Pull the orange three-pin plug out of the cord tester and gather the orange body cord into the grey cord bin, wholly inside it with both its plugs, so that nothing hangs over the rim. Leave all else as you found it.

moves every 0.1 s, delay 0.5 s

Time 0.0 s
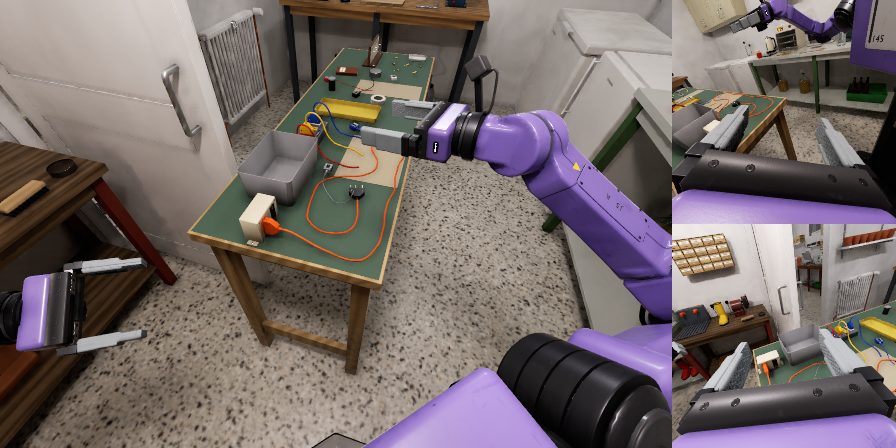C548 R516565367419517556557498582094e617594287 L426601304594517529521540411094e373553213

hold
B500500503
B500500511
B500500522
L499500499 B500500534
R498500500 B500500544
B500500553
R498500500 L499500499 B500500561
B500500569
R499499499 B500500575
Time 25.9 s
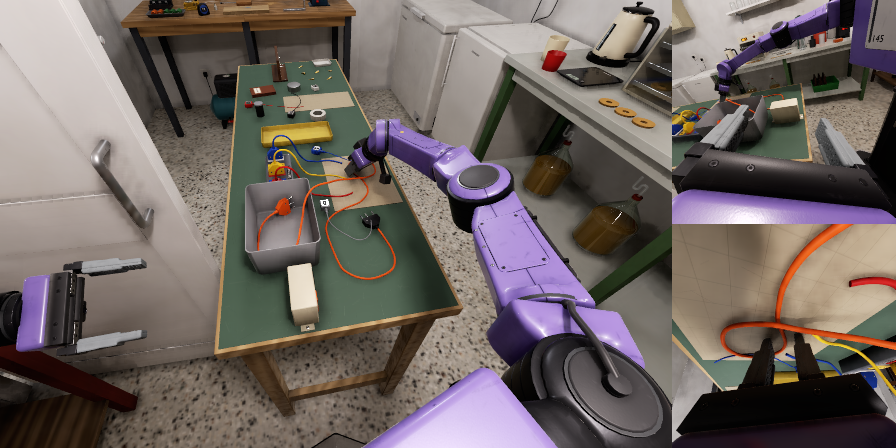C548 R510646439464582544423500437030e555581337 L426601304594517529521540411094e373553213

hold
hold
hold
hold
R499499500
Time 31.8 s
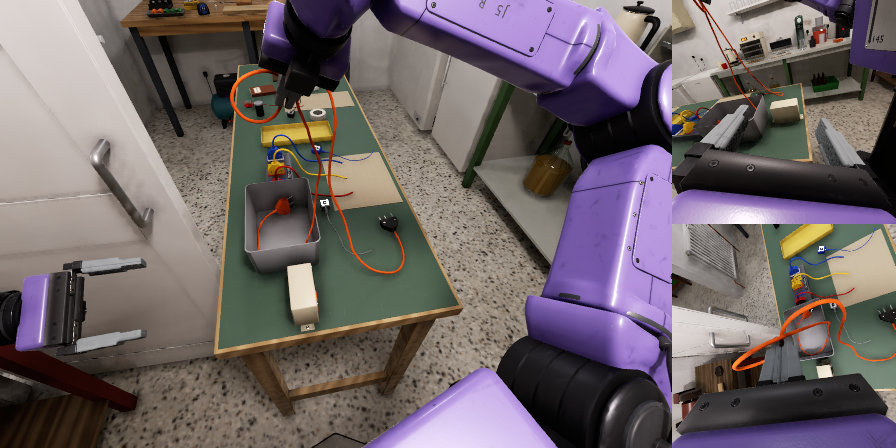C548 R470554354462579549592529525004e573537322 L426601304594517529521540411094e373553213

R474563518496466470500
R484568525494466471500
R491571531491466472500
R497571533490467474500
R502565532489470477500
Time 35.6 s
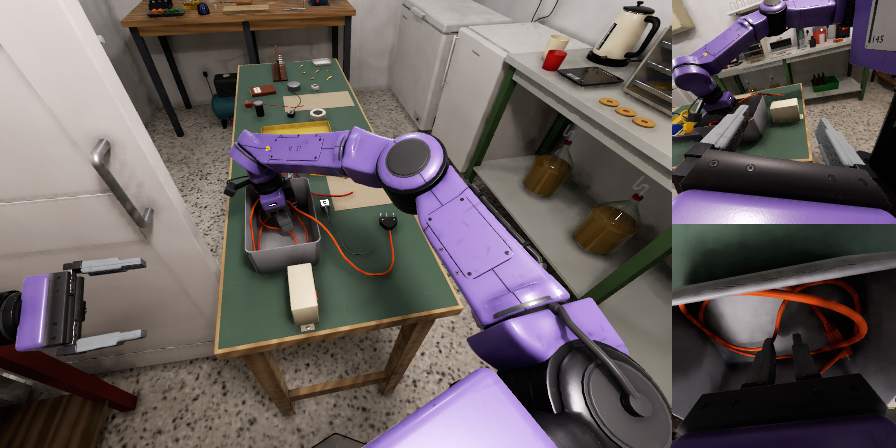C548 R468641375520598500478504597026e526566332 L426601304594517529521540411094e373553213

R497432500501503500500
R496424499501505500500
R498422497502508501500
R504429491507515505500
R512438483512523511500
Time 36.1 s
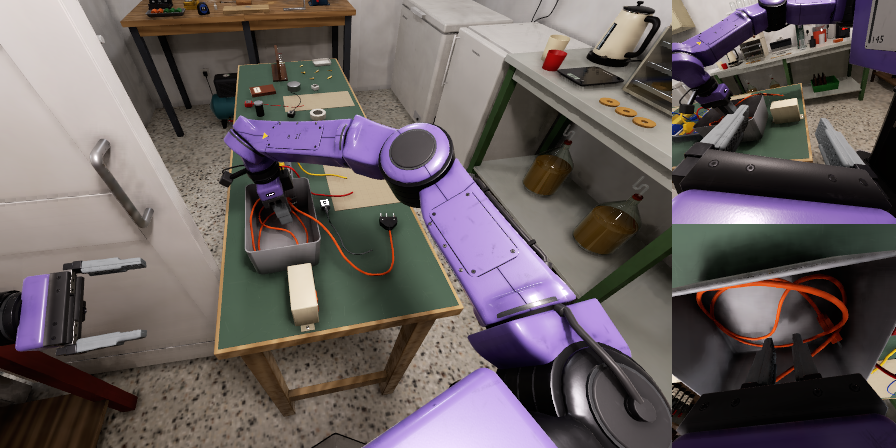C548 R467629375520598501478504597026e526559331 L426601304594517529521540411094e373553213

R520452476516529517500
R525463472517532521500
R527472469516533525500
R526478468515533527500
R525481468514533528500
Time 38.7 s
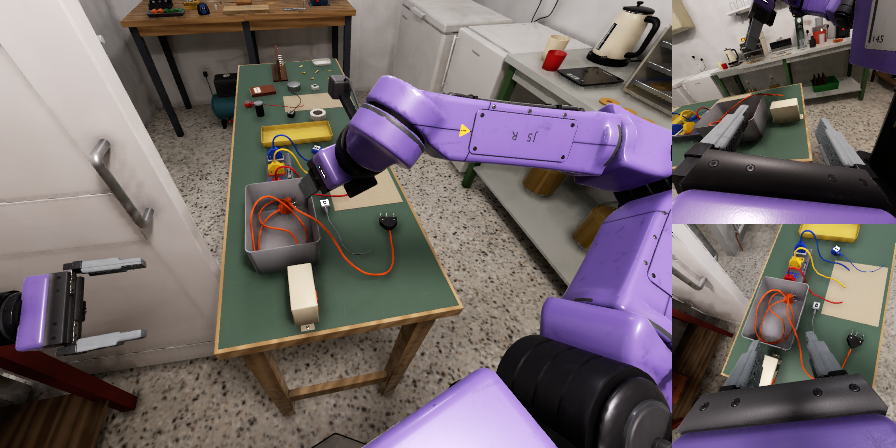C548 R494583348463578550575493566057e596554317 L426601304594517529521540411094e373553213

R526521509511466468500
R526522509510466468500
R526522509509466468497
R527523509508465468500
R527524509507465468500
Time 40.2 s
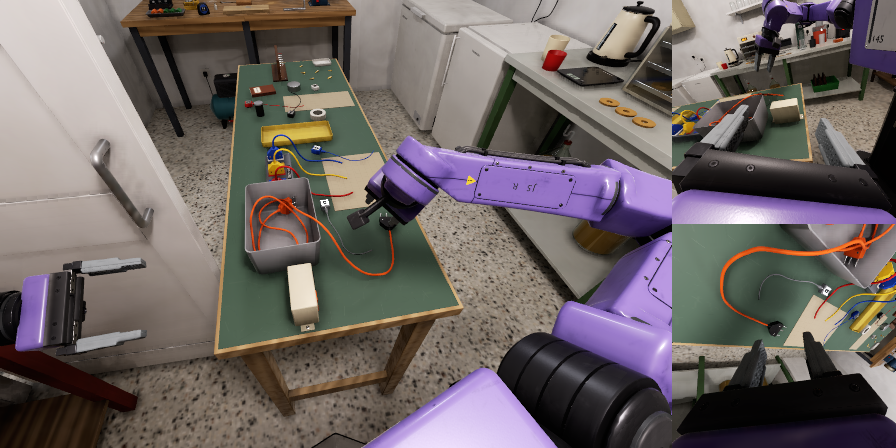C548 R524611359496585552419467548051e607568309 L426601304594517529521540411094e373553213

R506516501
hold
hold
hold
R500500500
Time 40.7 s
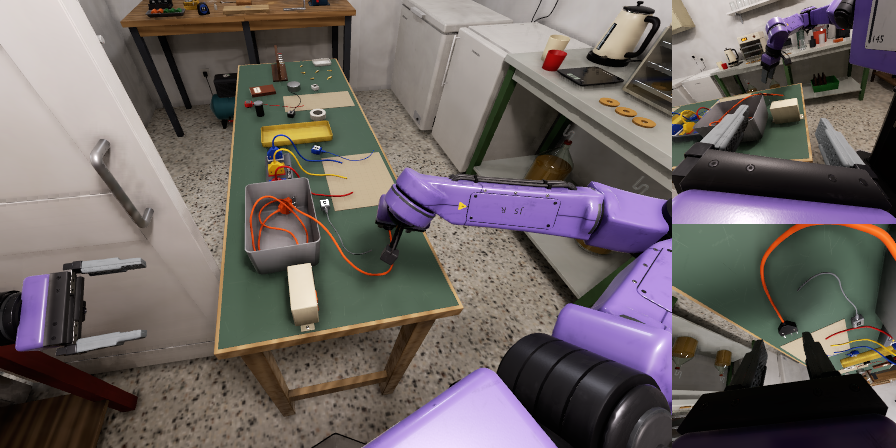C548 R532627361506585552401499514051e608571308 L426601304594517529521540411094e373553213

hold
R500502501500500500494
R501506503
R502514506500500500495
R503523509
R503531510500500500494
R503537510
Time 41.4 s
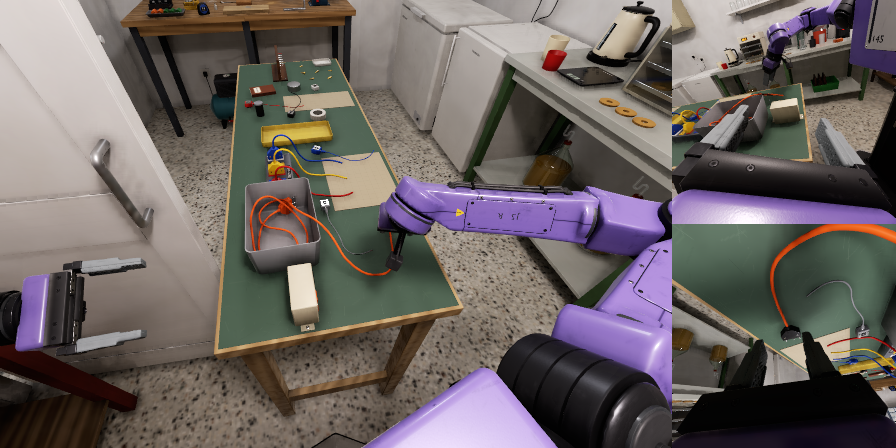C548 R532628361506585552401500512045e608572308 L426601304594517529521540411094e373553213

R502537508
R502531505
R501523502
R501515501
R500509500
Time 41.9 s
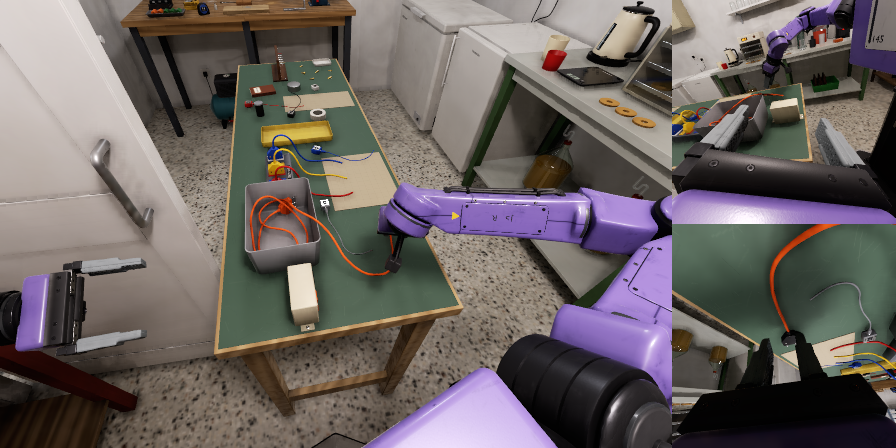C548 R533636364507585552401500512034e607571310 L426601304594517529521540411094e373553213

hold
R500503499500500500467
hold
R500503500
hold
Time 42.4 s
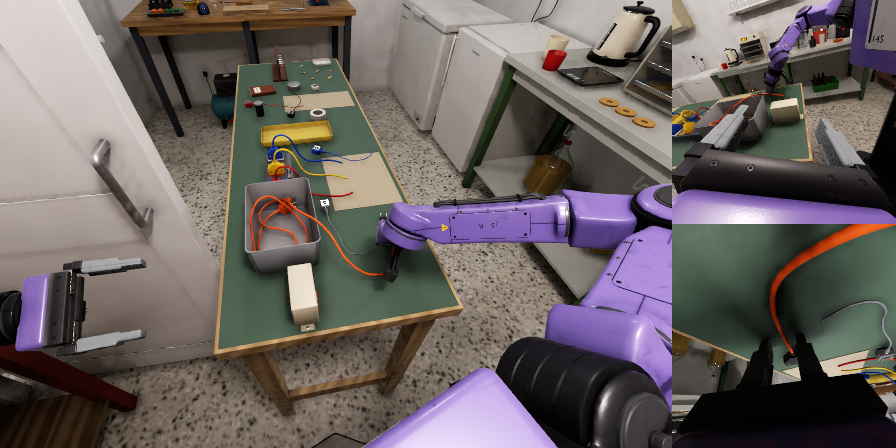C548 R534646366507585552401500512033e605570313 L426601304594517529521540411094e373553213

hold
hold
R500497501
R500489501
R500473501
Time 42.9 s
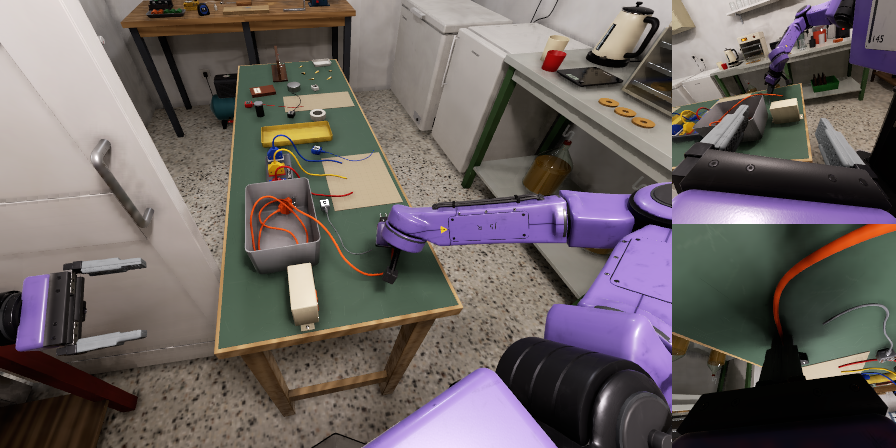C548 R533646366507585552401500512004e604570313 L426601304594517529521540411094e373553213

R499458500500501501500
R496442499500504503500
R491431499501508505500
R487424500501512507500
R484420501501514509500e492477507
R481420500501516512500
R478420500501519515500
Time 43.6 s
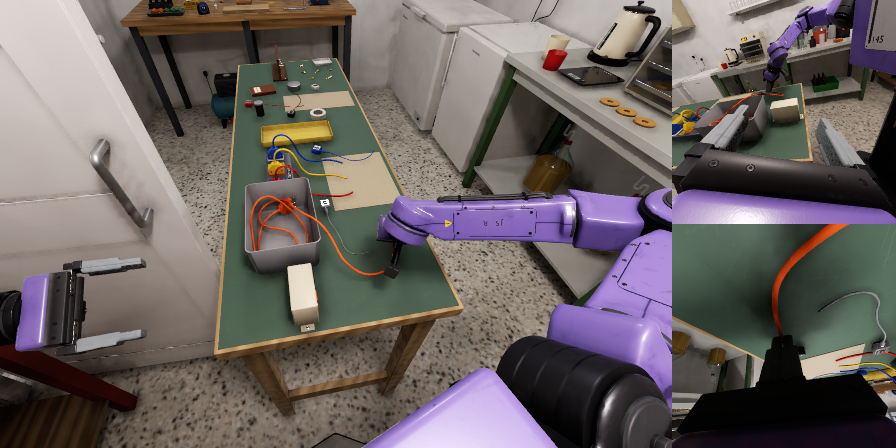C548 R533638366506585552401499513004e607571310 L426601304594517529521540411094e373553213

R473421500501522519500
R469423500500526523500
R465430500500528527500
R462438500499530530500
R461450500498531531500
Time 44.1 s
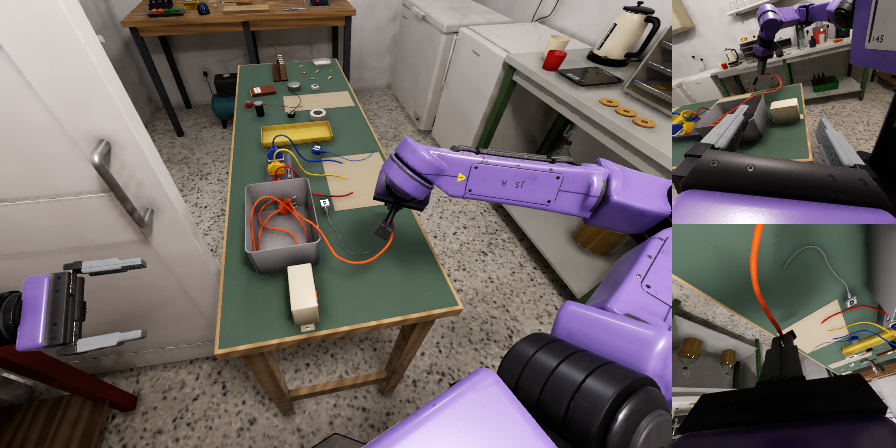C548 R527605366504585552406485532004e604563312 L426601304594517529521540411094e373553213

R460460500497532532500
R460470500496532532500
R460478500495532533500
R461485501493531532500
R463490501492531532500
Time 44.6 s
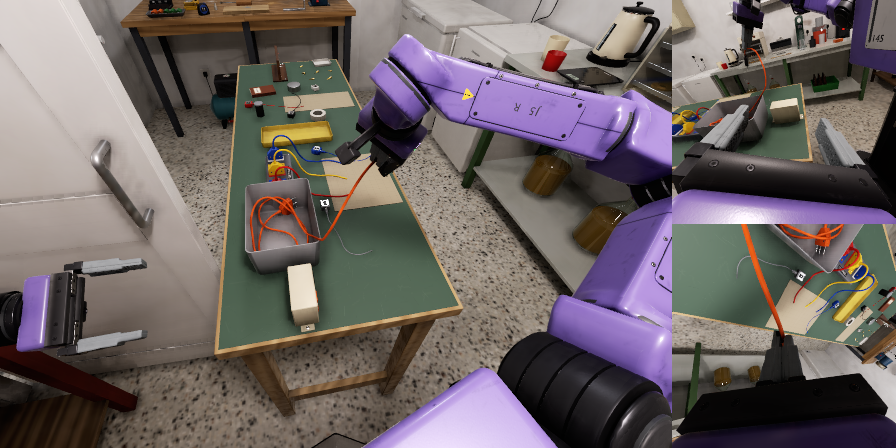C548 R513577366494585552437456564004e595549315 L426601304594517529521540411094e373553213

R464495501489532531500
R465499501487533529500
R466506501485534527500
R468512501483534524500
R471521501481535521500
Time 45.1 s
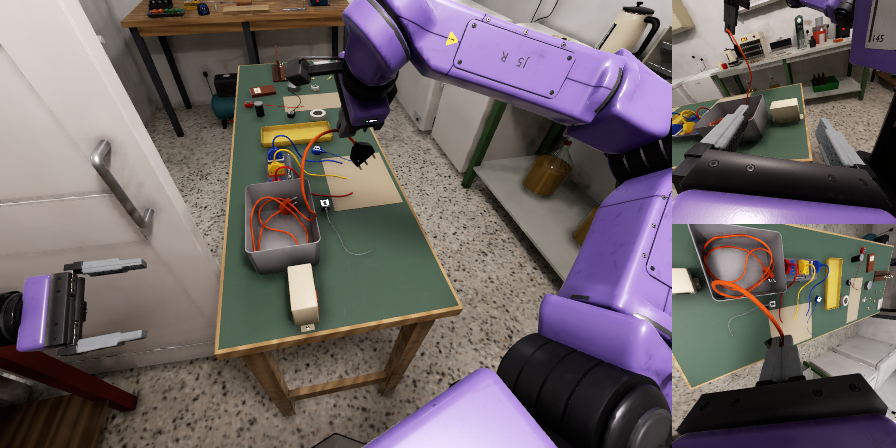C548 R497568366479584551494447585004e587545320 L426601304594517529521540411094e373553213

R475528501478536517500e475509515
R479540501477536511500e473512516
R483550500475536506500
R488560500475536500500
R491565500475535496500
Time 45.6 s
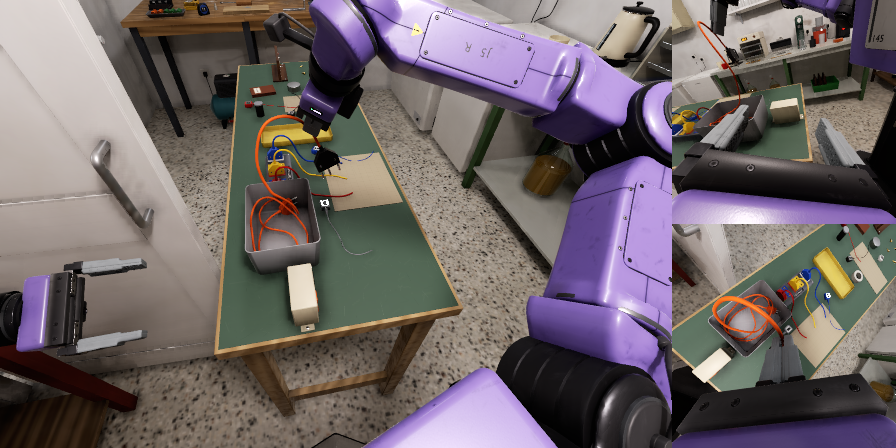C548 R484570367471585545550474582004e579546325 L426601304594517529521540411094e373553213

R493563500477532493500
R494557500481527491500
R496544500486520492500
R497531500490513494500
R499517500495507497500
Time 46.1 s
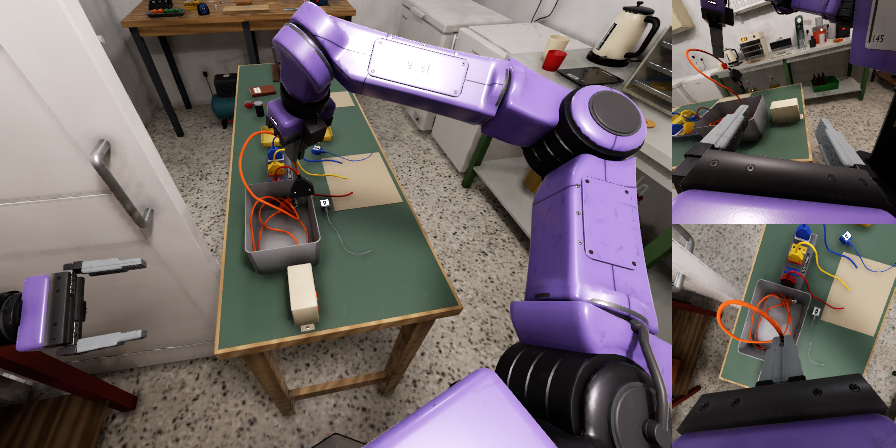C548 R477587367481594528584501554004e566551331 L426601304594517529521540411094e373553213

hold
hold
hold
hold
hold
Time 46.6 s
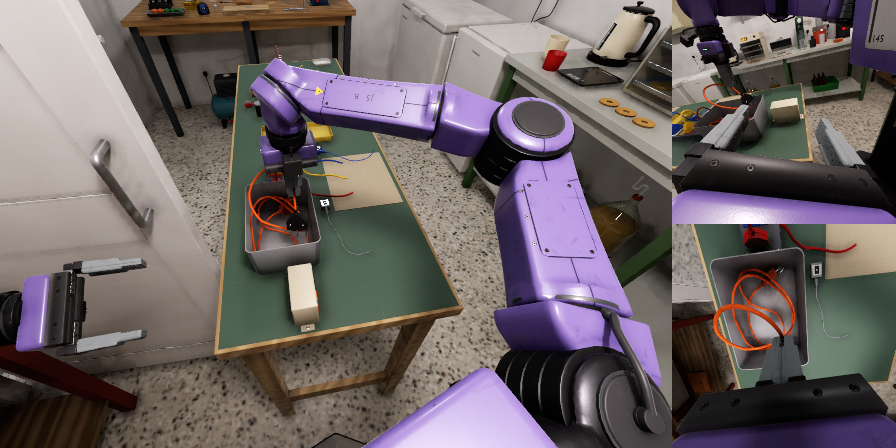C548 R475607367497600509597500525004e556555334 L426601303594517529521540411094e373553213

hold
R500505498499501499500
R501511496498502498500
R501523493496504497500
R499533494495505496500
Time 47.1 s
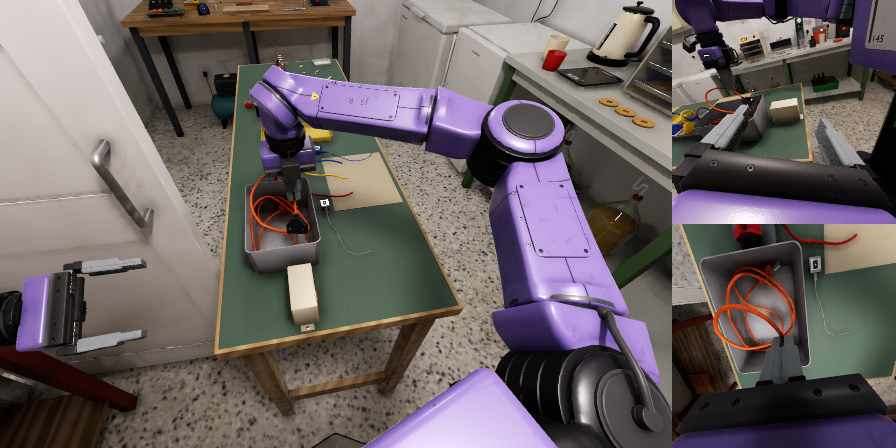C548 R475608367498600508597500523004e555555334 L426601304594517529521540411094e373553213

R495543501494507495500
R491548511493507495500
R488547521494507495500
R486543527495505497500
R488537526497504498500
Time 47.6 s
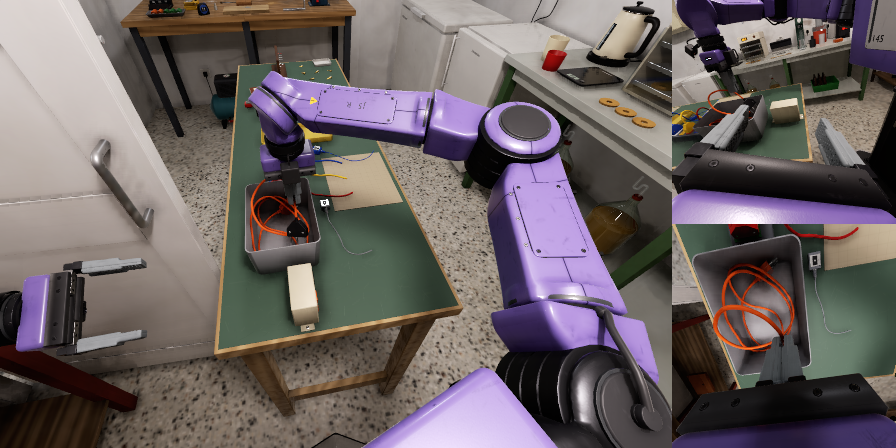C548 R475613366500600506598498521004e554558335 L426601304594517529521540411094e373553213

R491531522
R494522516500501499500
R497515511500501499522
R498508506
hold
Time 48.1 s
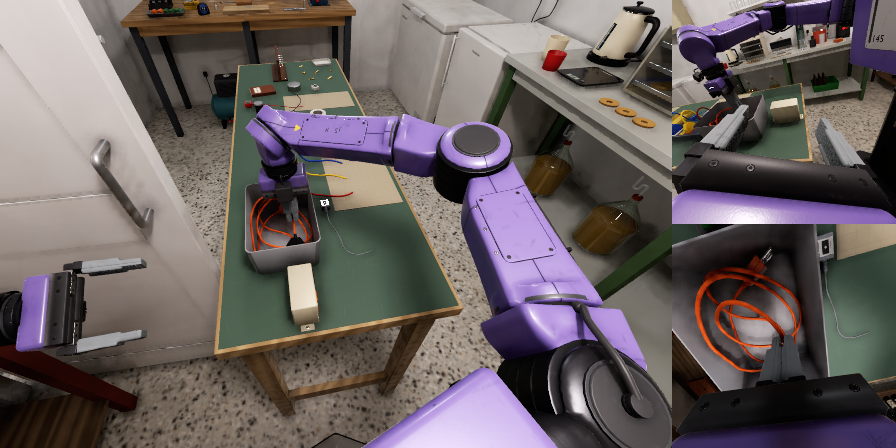C548 R471631372507600496599493512004e540567336 L426601303594517529521540411094e373553213

hold
hold
hold
R500494500
R500486500
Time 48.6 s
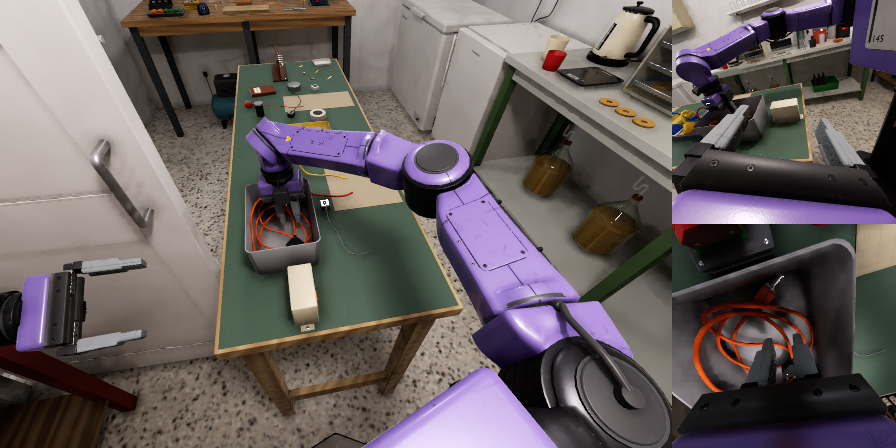C548 R469639377509599494599492510026e534571335 L426601304594517529521540411094e373553213

R499472500
R499459500
R499444501
R499433501500499500500
R499426501
R500423498501498501500
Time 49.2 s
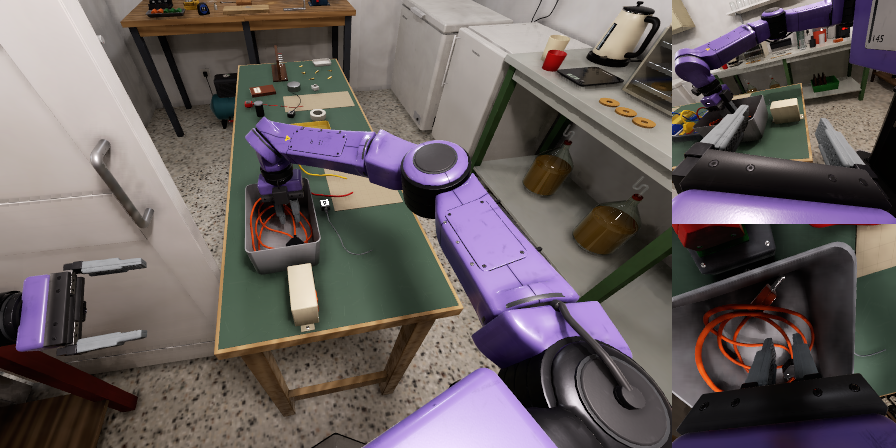C548 R469635377509599495599492510026e534569335 L426601303594517529521540411094e373553213

R506427489505496505500
R513434478512493510517
R522448467518491515500
R528459458522490518537e594494496
R532469452526489520500
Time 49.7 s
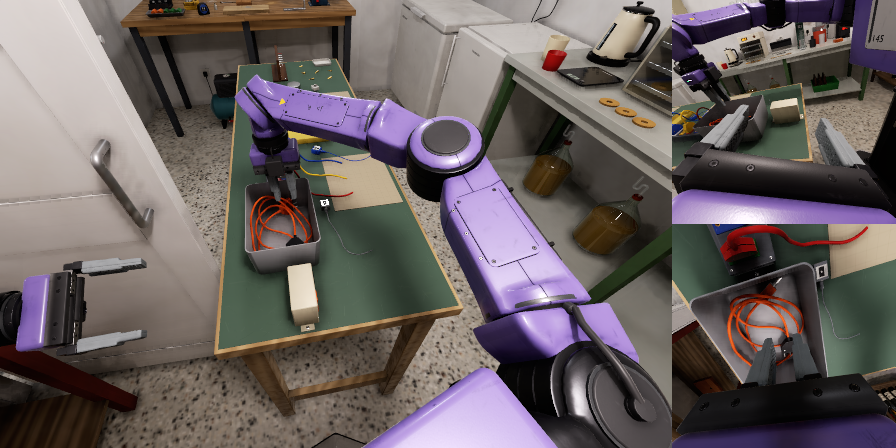C548 R469609378508600495599492511026e533556332 L426601304594517529521540411094e373553213

R534475448529489521521
R532480449529489520500
R529485452527490518510
R523490461521492514500
R517494472516494510500
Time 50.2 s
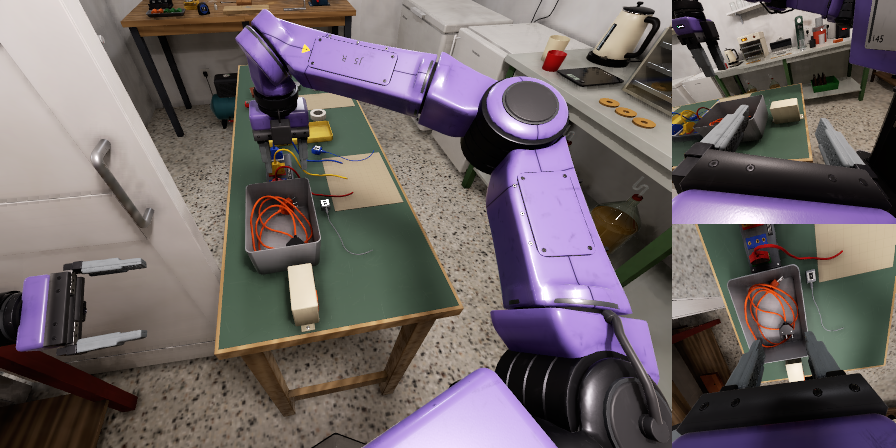C548 R477588365488598519597507523063e562548331 L426601304594517529521540411094e373553213

R510497483509497506500
hold
hold
hold
hold
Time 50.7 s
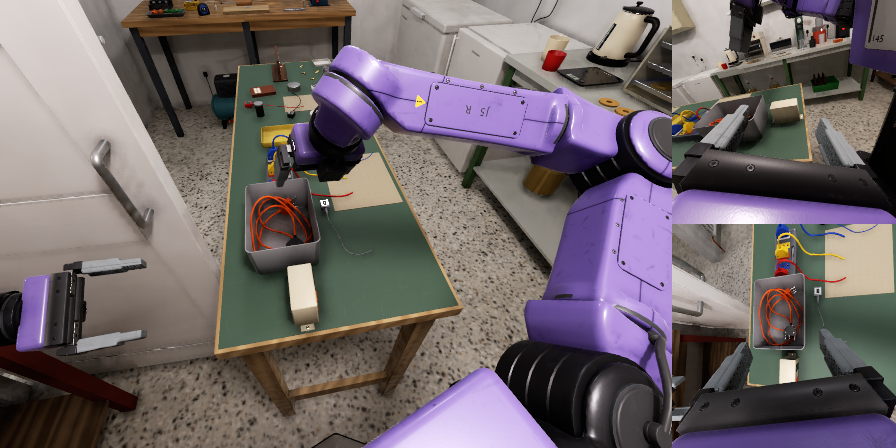C548 R487582349464581546590518539094e590556322 L426601304594517529521540411094e373553213

hold
hold
hold
hold
hold
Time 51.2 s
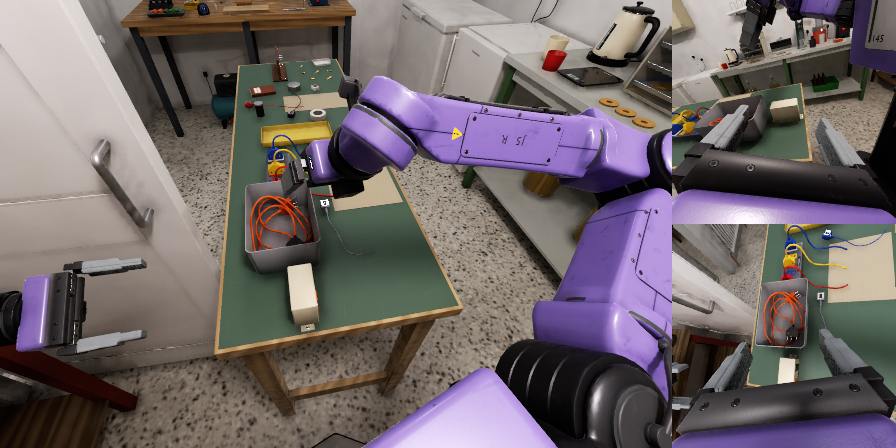C548 R489581346460577550589519541094e593557320 L426601304594517529521540411094e373553213

hold
hold
hold
hold
hold
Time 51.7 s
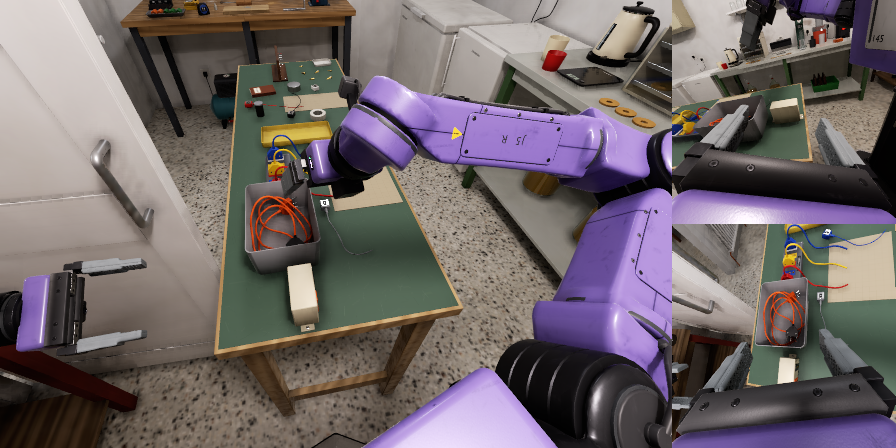C548 R489582346460577550589519541094e593557321 L426601304594517529521540411094e373553213

done
